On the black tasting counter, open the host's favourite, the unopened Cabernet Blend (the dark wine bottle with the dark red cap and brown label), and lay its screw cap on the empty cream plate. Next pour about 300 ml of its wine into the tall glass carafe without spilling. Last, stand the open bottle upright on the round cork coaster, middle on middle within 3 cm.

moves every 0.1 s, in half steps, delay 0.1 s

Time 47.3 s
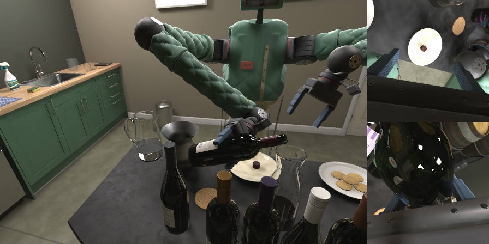C526 R522584371435512425461410519075e470502464 L597578408452587487413451497108e744506442

Re560444484
Re548460487
hold
hold
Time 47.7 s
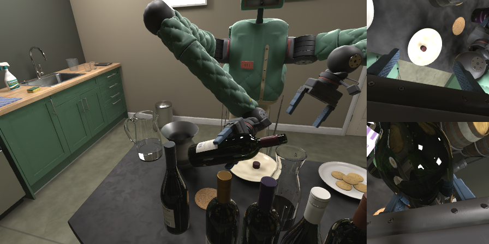C526 R522584371435513425461410519075e478492463 L597578408452587487413451497108e744505442

hold
hold
hold
R501496504500500498500e497518494
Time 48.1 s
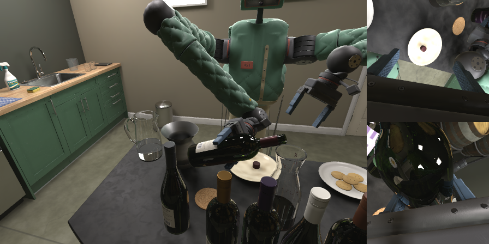C526 R522584371435513425460410519075e478492463 L596578408452587487413451497108e744505442

R501498504497500494500e483536495
R500502502494500491500e467552498
R500506502493498485500
R498512502490498478500
